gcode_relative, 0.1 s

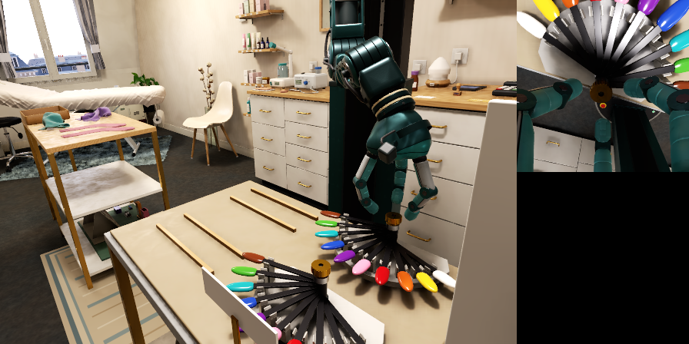R 410 264 109, -1 1 -100, -36 -93 0, 50, tips 0 -33 153, 29 17 152, -29 17 152. Base. Camera 942 424 377, -71 -61 -35, -63 77 -6

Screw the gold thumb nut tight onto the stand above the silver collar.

G91 G1 X4.2 Y-12.4 Z13.8 A1.8 B-2.6 C-1.9 S50.0
